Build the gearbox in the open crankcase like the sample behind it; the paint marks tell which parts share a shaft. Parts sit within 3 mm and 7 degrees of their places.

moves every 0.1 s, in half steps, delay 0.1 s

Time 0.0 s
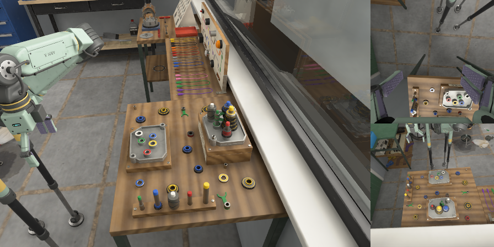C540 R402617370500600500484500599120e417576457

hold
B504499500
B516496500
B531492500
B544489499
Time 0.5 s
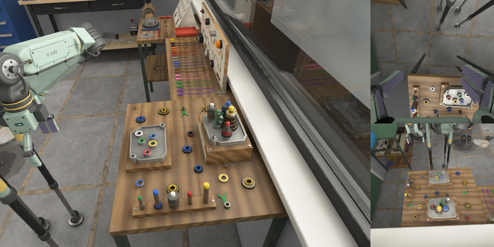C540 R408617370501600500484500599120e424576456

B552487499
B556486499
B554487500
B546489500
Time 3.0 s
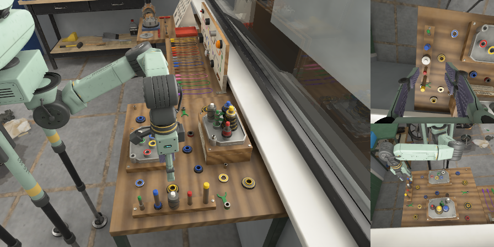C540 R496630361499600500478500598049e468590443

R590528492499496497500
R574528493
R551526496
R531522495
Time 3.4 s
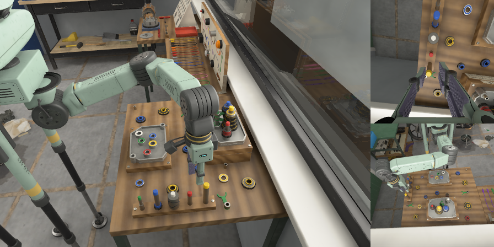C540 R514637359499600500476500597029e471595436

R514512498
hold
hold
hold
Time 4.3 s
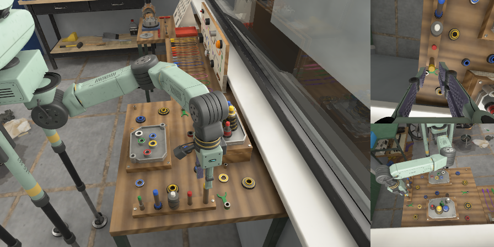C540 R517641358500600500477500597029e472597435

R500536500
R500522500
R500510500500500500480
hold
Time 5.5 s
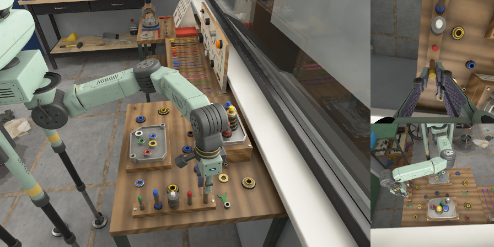C540 R517645358500600500476500597015e472598436

R495454506
R486444515
R469450536500498500500
R453462557500496500500
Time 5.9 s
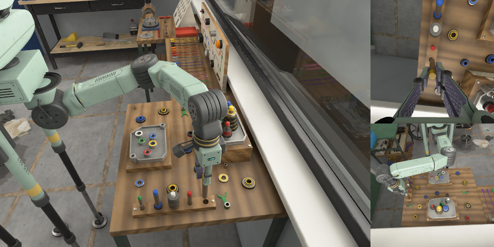C540 R515635361500600500476500597015e470593439

R444478571
R439488577501496503500
R433494579501496503500
R433496579
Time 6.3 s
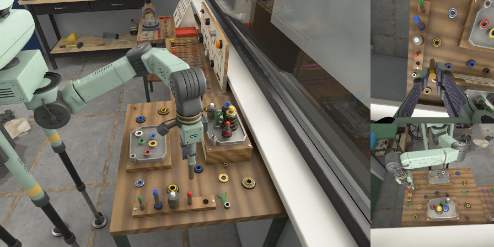C540 R502631376501600500473500596015e463591458

R433498579501496503500
R433498581
R433498581501496503500e440504580
R434498582e433506579
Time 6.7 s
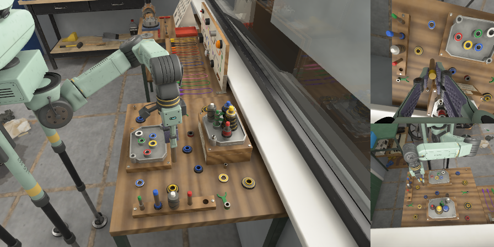C540 R488630394501600500471500596015e451592476

R436500578500496500500e432510572
R438504574e422498567
R447506565501498503500e419482554
R458508551501498503500e434490541
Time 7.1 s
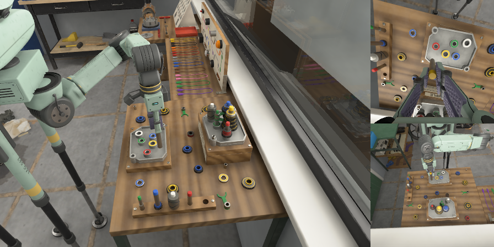C540 R475631410501600500469500595015e435591491

R470510535
R482512520
R493508510
hold
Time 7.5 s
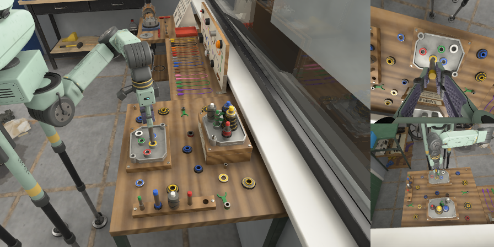C540 R469633417500600500468500595015e429593495

hold
hold
hold
R500502500
R499506497
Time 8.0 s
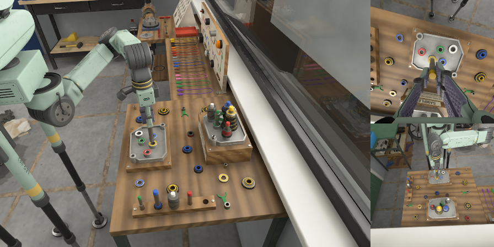C540 R469634417500600500468500595015e429593495

R499510497
R500510500
R500508500
R500508500
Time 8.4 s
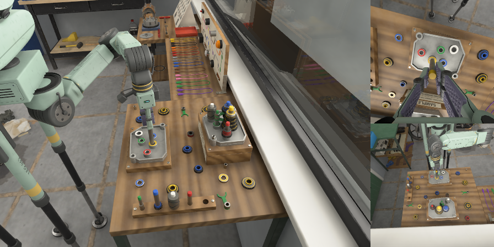C540 R469636417500600500468500595015e429594496

R500508500
R500508500
R500508500
R500508500
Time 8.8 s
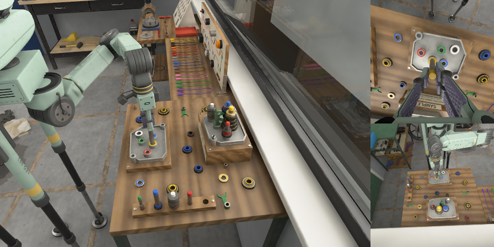C540 R469638417500600500468500595015e429595496

R500508500
R500508500
hold
hold
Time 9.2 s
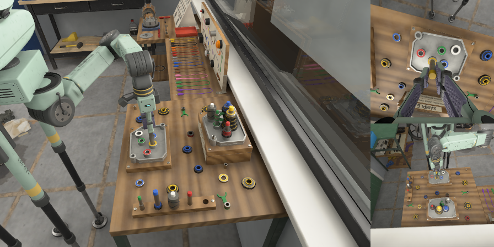C540 R469640417500600500468500595015e429596496

hold
R500500500500500500510
R500500500500500500508
hold
hold
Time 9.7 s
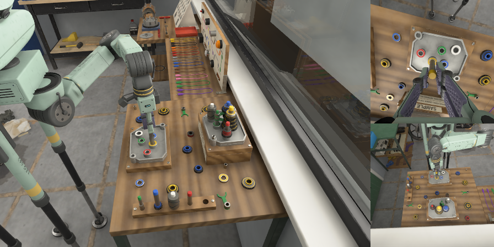C540 R469640417500600500468500595023e429596496

hold
hold
R500476500
R501452503
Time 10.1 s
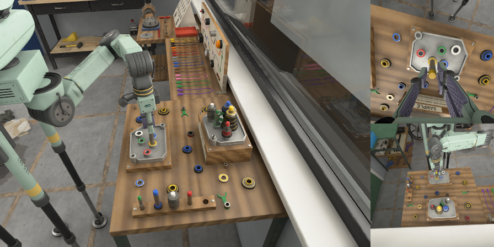C540 R469638417500600500468500595023e429595496

R508442511
R520448523
R538470545500498500500e485490504
R556496564500496500513e469482509
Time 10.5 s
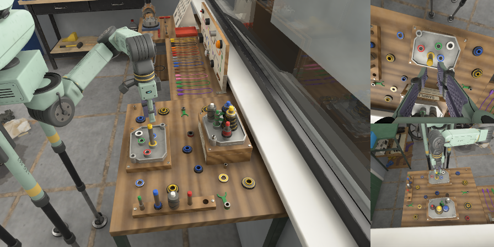C540 R474627422500600500468500595023e427591496

R567518578e472494511
R569528582500498500525e488516512
R572532581500498500500
R572534581501496498527
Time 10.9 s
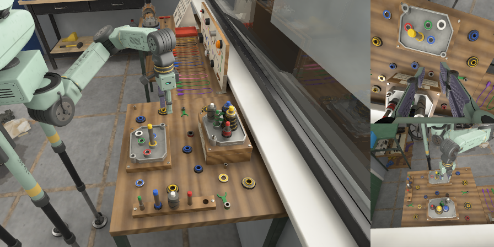C540 R489632440499600499466501594042e424593498

R569534579e501508503
R571534583503496499520e502492496
R571532583e512500494
R571536583501498498500
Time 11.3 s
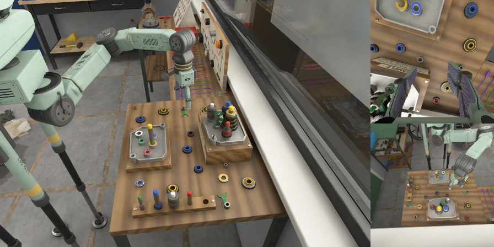C540 R504639457499600500463500593071e426594498

R570540580501498498500
R570546580501496498500
R567552574
R561558567504498497500
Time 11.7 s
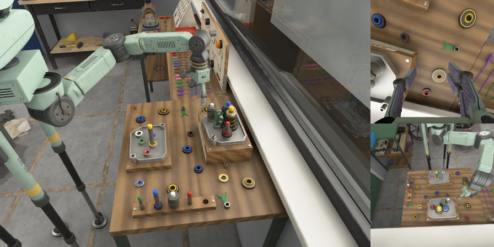C540 R519649474499600499461501592071e433601496

R548562552504496497500
R532560535
R518548518
R507534508
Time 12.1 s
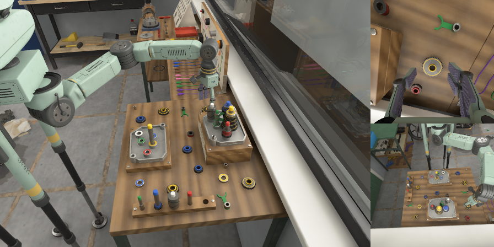C540 R527661482500600500460500592071e438607494

R504516502
hold
R500500500500500500500
hold
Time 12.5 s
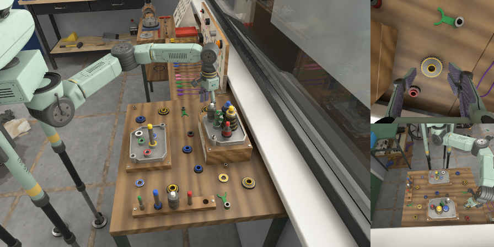C540 R527663483500600500460500592071e438608494

R500502500
R501514498
R501524498
R501528498
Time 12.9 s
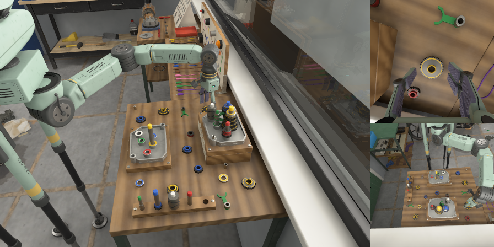C540 R527665483500600500460500592071e438609494

R501524498
R502514501
R502506501500500500479
R500504500
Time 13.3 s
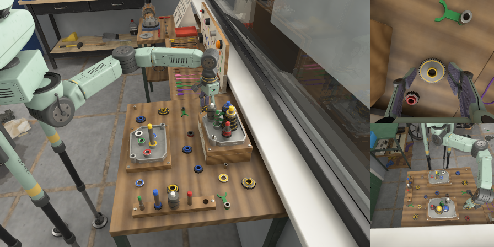C540 R528669483500600500460500592071e438611494

R500504500
hold
hold
hold
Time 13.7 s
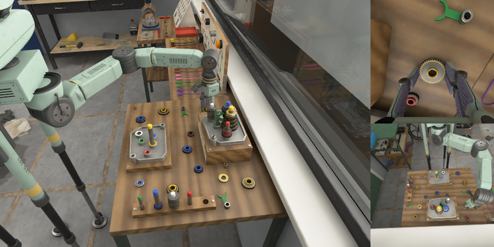C540 R528669483500600500460500592057e438611494

hold
hold
R496480498500500500490
R490456493
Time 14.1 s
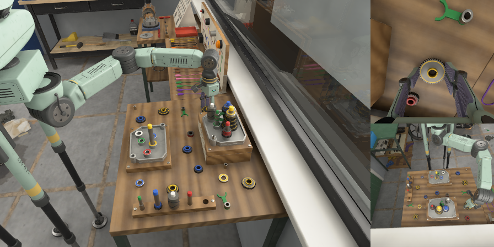C540 R527668482500600500460500592057e438611494

R476436482
R457428469500498500500
R442434459
R433444450499498502500
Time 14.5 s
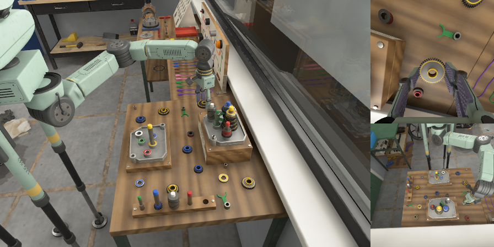C540 R519654476501600501459500591057e431603497

R425454444499496502500
R424460441
R425462440497498501500
R426464436497496501500
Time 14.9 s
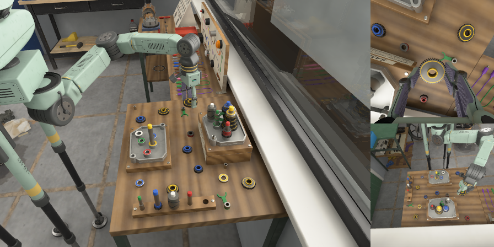C540 R502645464501600501457500590057e421597501

R429462431
R432462425499498502500
R440464422499498502500
R443464420499496502500
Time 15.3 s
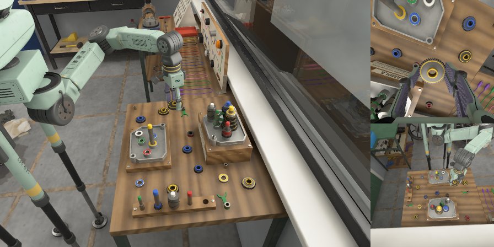C540 R488637448501600501455500589057e416591501

R448464418
R450464414497498501500
R453468413497498501500
R456476417499498502500
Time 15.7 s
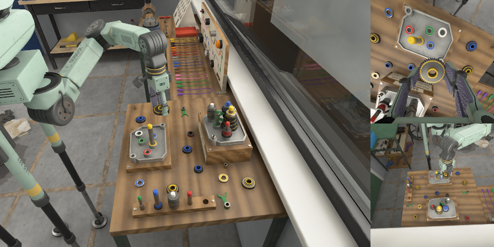C540 R476630431501600500453500588057e417584498

R462486426499498502500e535492481
R470498441e536510489
R481512462e525512494
R490516480
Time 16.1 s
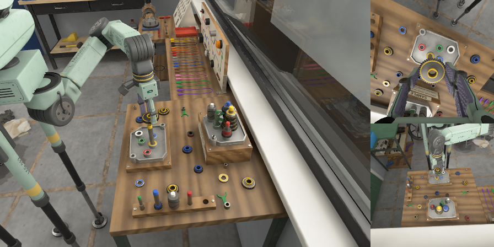C540 R470630418500600500452500588057e424584494

R497510492
hold
R500500500
hold
R500500500
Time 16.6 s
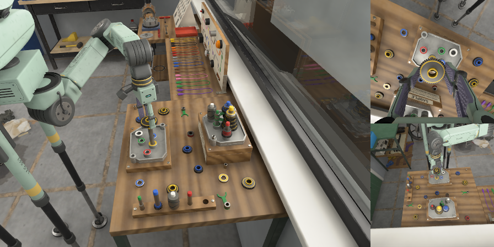C540 R469631417500600500452500588057e424584494

R500506500
R501512498
R501514498
R500514500
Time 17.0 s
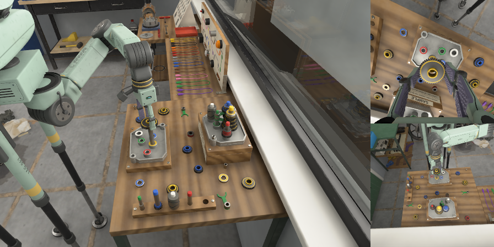C540 R469633417500600500452500588057e425585495

R500518500
R500524500
R500534500
R500542500
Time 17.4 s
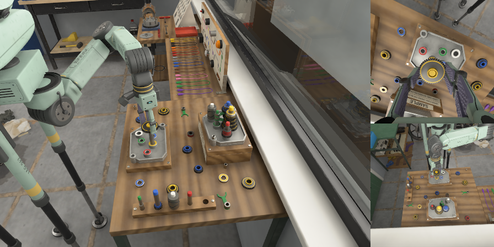C540 R469639417500600500452500588057e425588495

R498546499
R498548499
R500546500
R500542500
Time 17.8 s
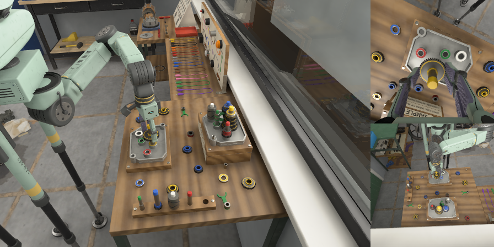C540 R469650417500600500452500588057e427592497

R500532500
R500524500
R500518500
R500512500
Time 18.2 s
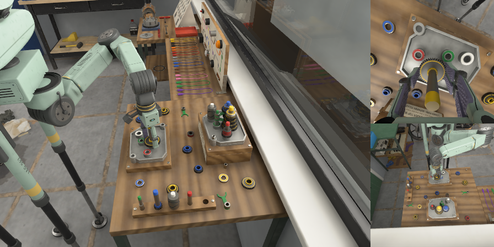C540 R469656417500600500452500588057e427595497

hold
hold
hold
R500500500500498500510
R500500500500498500508
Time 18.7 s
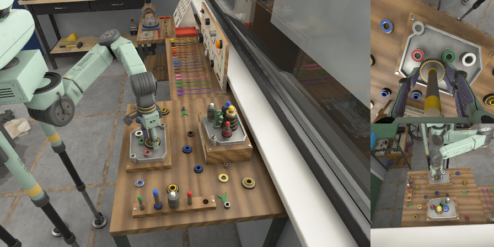C540 R469657417500600500452500588057e428595497

R500500500500500500500
hold
hold
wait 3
R500478500
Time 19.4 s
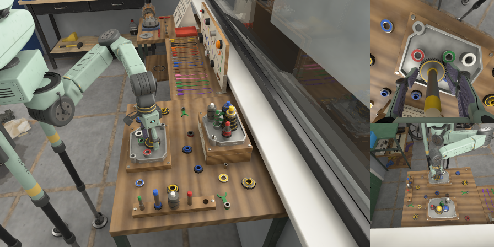C540 R469657417500600500452500588065e428595497

R500450500
R500424500
R500410500e487458489
R499410497e489454486
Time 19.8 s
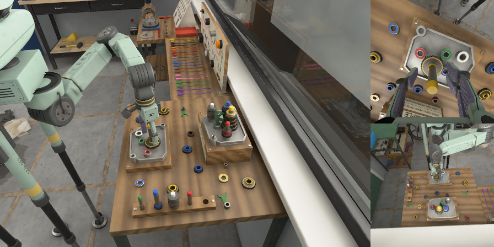C540 R469644417500600500452500588065e425589496

R501416489
R507438468500498500500
R512462442500494500491e548476459
R516488417500492500500e580500448
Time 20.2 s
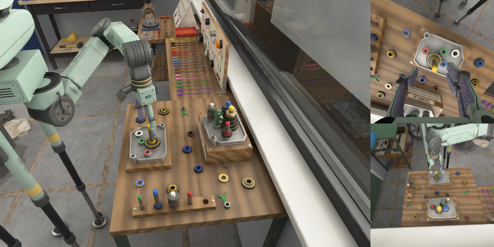C540 R470629412500600500451500587065e430581490

R518506402500492500481e593510436
R519516396500492500500e586504426
R518520393500492500483e587514420
R517522395498492499500e577514417
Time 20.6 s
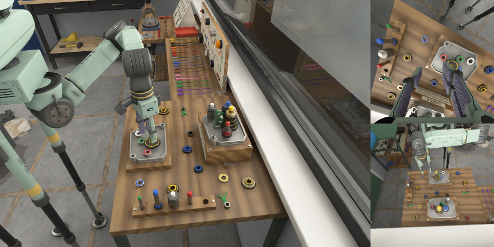C540 R473630391500600501446499584044e449583473

R519522396498490499485e563502415
R518522398498490499500e560512411
R516524401498492499500e559528413
R515526418499494497500e544524426
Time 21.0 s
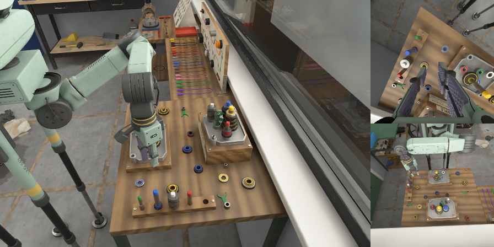C540 R477634368499600500440499580027e463586454

R513526431499494497500e529512439
R509522453
R506520474
R503512490
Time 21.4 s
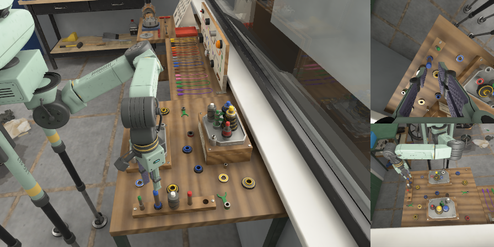C540 R479640355500600501437499578027e467588444

hold
hold
hold
R502518501
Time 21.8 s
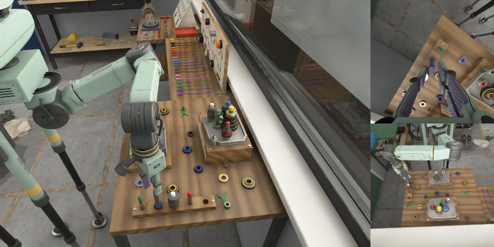C540 R479641354500600500438500578027e467588444

R503536499
R502540501
R500534500
R500522500
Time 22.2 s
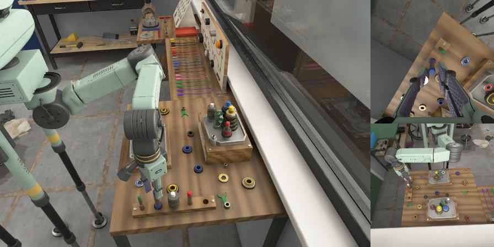C540 R479647354500600500438500578027e469592444

R500510500500500500481
R500504500
R500504500
hold
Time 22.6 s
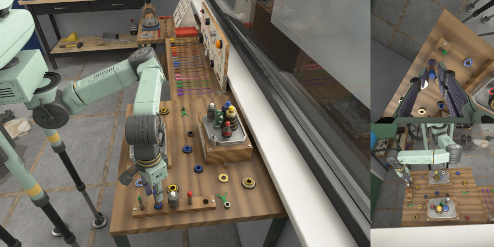C540 R479650354500600500438500578018e469593444

hold
hold
hold
R500488500
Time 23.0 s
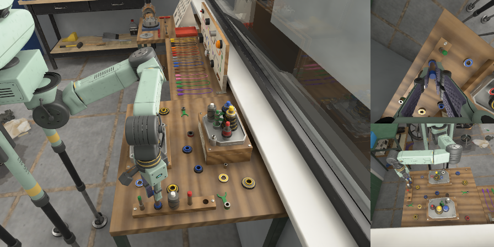C540 R479650354500600500438500578013e469593444

R500478500
R500472500
R499466502
R501454507
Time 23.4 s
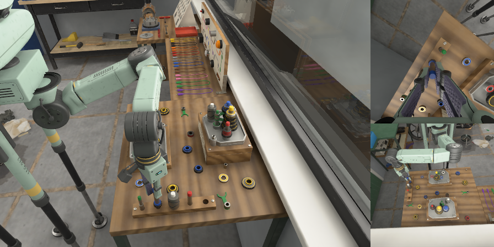C540 R479646354500600500437500578013e468590444

R503440517500498500500
R503430539500496500500
R506430563500494500500
R508440581500492500500
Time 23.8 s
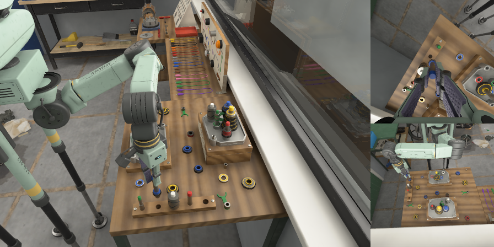C540 R480632361501600500436500577013e464585450

R508452590501492503500
R504462597501492503500
R501466600500492500500
R496468602500492500500
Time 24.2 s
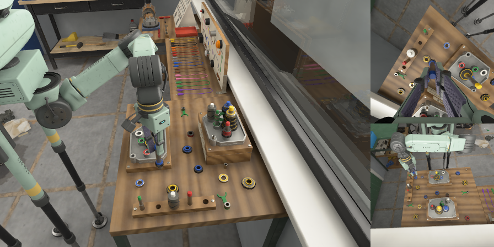C540 R482622381500600499431500573013e455584467

R488468599502492501500
R478470596502492501500
R472468595502492501500
R465468596502492501500
